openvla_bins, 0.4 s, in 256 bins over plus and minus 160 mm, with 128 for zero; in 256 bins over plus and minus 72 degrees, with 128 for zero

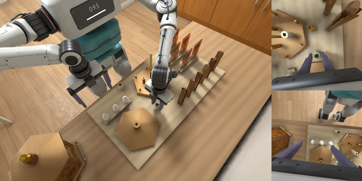R -173 20 671, 8 51 85, 75 -60 29, 128. L 114 75 791, 8 51 85, 70 58 -42, 40. Base. Camera 781, -8 -51 -85

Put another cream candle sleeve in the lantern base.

128 128 128 128 128 128 255 128 128 128 128 128 128 27 128 128 128
